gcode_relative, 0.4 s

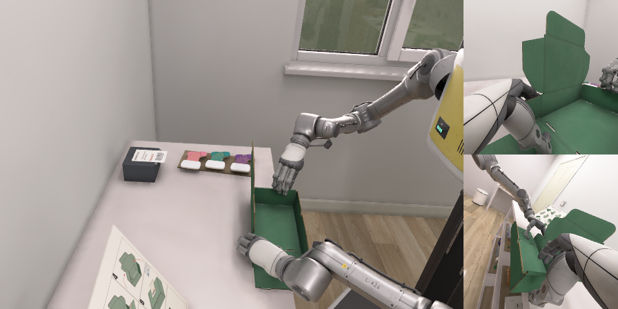R 508 -115 872, 16 29 -94, 47 82 33, 65, tips 12 10 134, 25 92 135, 6 92 135, -11 92 131. L 601 108 826, -1 -72 -70, -90 31 -31, 61, tips 13 -15 129, 25 -92 135, 6 -92 135, -11 -92 131. Base. Camera 721 858 1598, -2 -85 -53, -100 -1 6

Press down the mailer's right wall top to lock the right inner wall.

T1 G91 G1 X-15.1 Y2.1 Z-0.6 A1.5 B-1.4 C-16.0 S65.1
T2 G91 G1 X0.0 Y0.0 Z0.0 A0.0 B0.0 C0.0 S74.2
T2 M100 (index) -0.1 0.0 1.1
